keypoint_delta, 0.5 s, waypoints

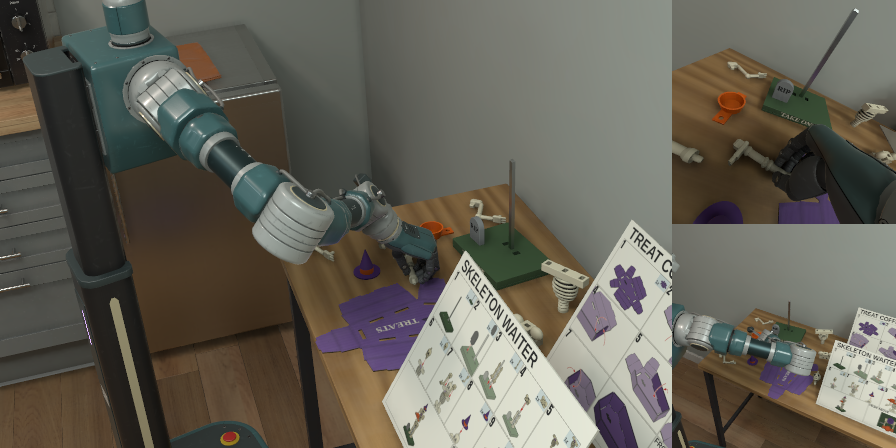R 63 1063 1579, -7 98 20, 99 4 16, 5, tips 16 36 124, 22 57 125, 4 57 125, -13 58 121, -28 54 109. Base. Camera 1903, -4 51 86, 100 8 0

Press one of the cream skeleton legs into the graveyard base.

R502477503505502495494501493t499507498i499495498m500499500r500500500l500501500 B500500500
